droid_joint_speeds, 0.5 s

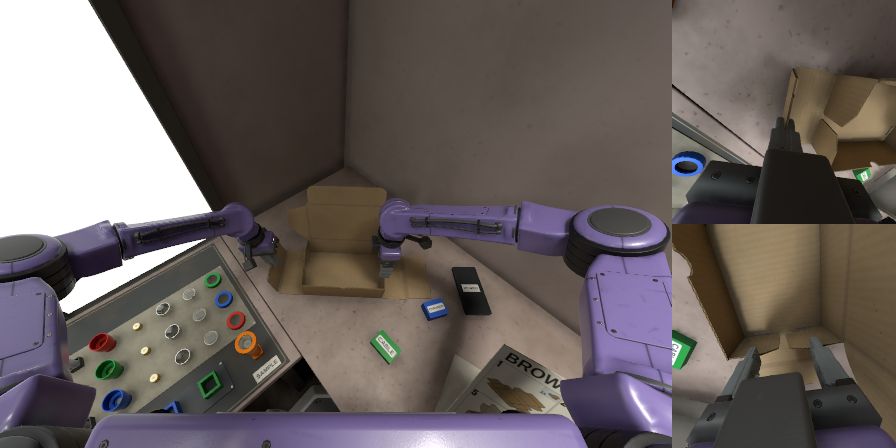R joints 91 35 63 96 -71 -76 -5, 493 -139 82, 1 0 -100, 100 -3 1, 72. L joints 86 47 65 92 -64 -62 54, 506 190 59, -1 -26 -97, -5 -97 26, 2. Torso joints 786. Base. Head 0 52. Camera 122 1 735, 62 0 -79, 0 -100 0

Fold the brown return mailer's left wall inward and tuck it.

[-0.01, 0.00, 0.00, -0.01, -0.01, 0.01, -0.01, 0.23, 0.30, -0.27, -0.06, 0.16, -0.05, -0.43, 0.68, 1.00, 0.007, 0.000, 0.000, 0.000, 0.00, 0.00]
